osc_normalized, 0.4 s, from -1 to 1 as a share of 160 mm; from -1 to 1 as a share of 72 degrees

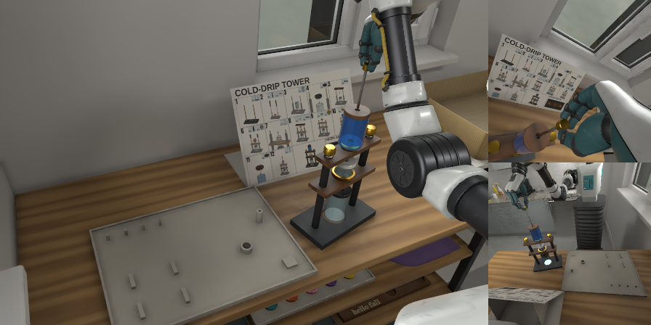R 659 -239 467, 2 1 -100, 98 -20 2, 9, tips 15 33 124, 23 61 125, 7 54 125, -10 43 56, -22 42 51. Base. Camera -89 259 825, 77 -23 -60, -27 -96 4

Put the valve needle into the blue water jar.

[-0.001, -0.009, -0.305, 0.000, 0.000, 0.000, 1.00, 0.000, 0.000, 0.000, 0.000, 0.000, 0.000, 0.000, 0.000, 0.000, 0.000, 0.000, 0.000, 0.000, 0.000, 0.000, 0.000, 0.000, 0.000]
